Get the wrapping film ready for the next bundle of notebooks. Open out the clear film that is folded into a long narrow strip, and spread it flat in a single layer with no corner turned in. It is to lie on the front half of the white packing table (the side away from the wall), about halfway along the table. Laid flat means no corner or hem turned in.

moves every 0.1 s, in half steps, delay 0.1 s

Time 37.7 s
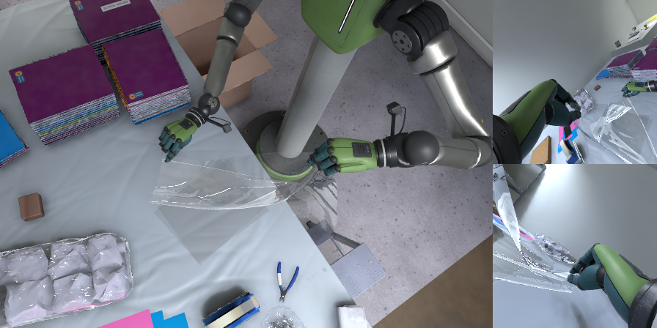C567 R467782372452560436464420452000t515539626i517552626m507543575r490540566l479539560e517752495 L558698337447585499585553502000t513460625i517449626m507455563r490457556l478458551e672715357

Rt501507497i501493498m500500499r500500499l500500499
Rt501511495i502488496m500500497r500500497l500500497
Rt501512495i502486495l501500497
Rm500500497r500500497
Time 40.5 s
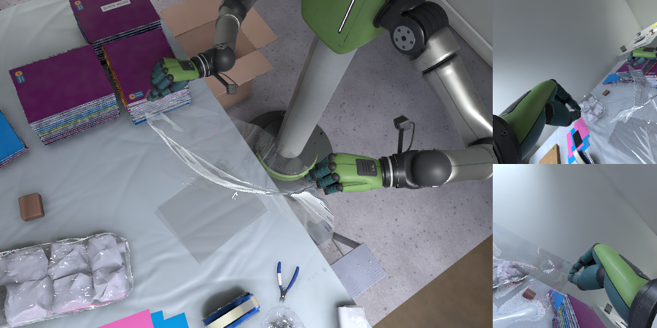C567 R460716389426549454458413474000t515540625i517552626m507545563r490543556l478542551e512749496 L551683321442581500581558500000t513460625i517449626m507455563r490457556l478458551e668698345

R484408517499512502500 L462484448499500511500e471472477
R484412517497512503500 L462486450499500511500e453508477
R484410517497512505500e450454476 L458486451501502510500e436534476
R482408517499512504500e442446476 L454484450501502510500
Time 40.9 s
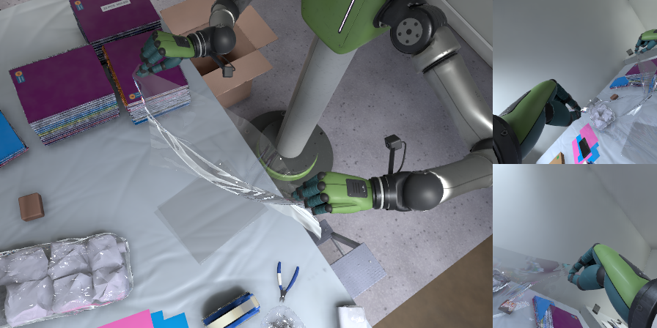C567 R457696393421547460458412479000t515540625i517552626m507545563r490543556l478542551e506744489 L543679309436577500577564500000t513460625i517449626m507455563r490457556l478458551e661692340

R476420512499510502500 L450486451499500511500
R472434503499508502500 L447490448498498509500
R461460494500506500500 L437494448498496509500
R453480486500504500500 L429498448499496511500
